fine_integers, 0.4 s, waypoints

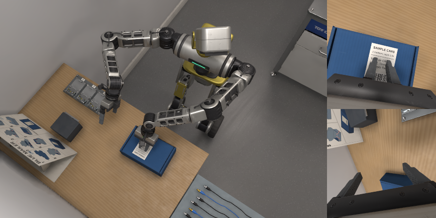R 544 -288 173, 55 0 -83, -83 1 -55, 110. L 583 -60 99, 43 -1 -90, -1 -100 1, 24. Base. Camera 868 271 1615, -32 -21 -92, -50 87 -3
54437,-28789,17288,-18801,18953,-5628,10968,58265,-6023,9929,30572,-125,6837,2399,0,0,0

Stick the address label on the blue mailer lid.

55117,-31888,17978,-19180,19326,-5185,11000,57969,-5991,9691,30621,-127,6782,2450,9,-7,-1
